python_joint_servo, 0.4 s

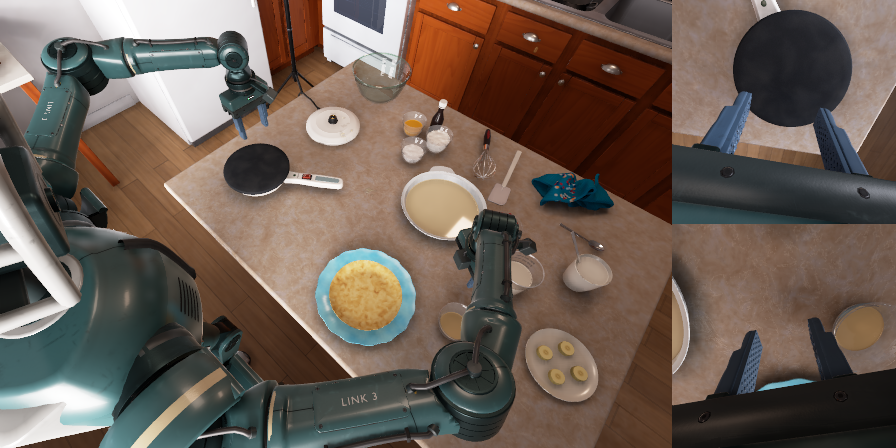R joints 98 44 -116 66 98 -71 -122, 586 -367 105, 10 -7 -99, -61 -79 -1, 45. L joints 108 45 -108 85 103 -87 -57, 521 273 205, -1 0 -100, -100 6 1, 60. Torso joints 497. Base. Camera 156 -342 811, 40 35 -85, 66 -75 0
right.servo_j([1.717, 0.766, -2.019, 1.159, 1.712, -1.231, -2.121])
right.gripper.move(0.045)
left.servo_j([1.893, 0.793, -1.893, 1.482, 1.803, -1.511, -0.987])
left.gripper.move(0.060)
torso.move(0.497)
base.move(0.000, 0.000, 0.000)

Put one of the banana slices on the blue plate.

base.move(0.005, -0.068, -0.002)
